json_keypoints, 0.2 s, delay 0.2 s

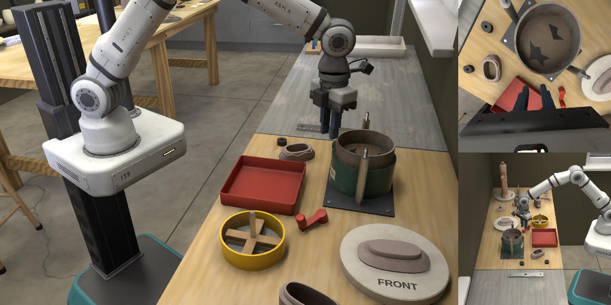R 591 292 166, 0 -1 -100, 93 -38 0, 23. Base. Camera 960 -452 594, -60 62 -51, 75 66 -6
{"arm": {"points": [591.0, 292.4, 286.1, 571.3, 299.8, 166.0, 611.3, 283.5, 166.2]}, "base": [0.0, 0.0, 0.000]}

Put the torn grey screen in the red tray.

{"arm": {"points": [594.8, 375.5, 280.5, 575.1, 383.6, 160.4, 615.1, 367.3, 160.5]}}
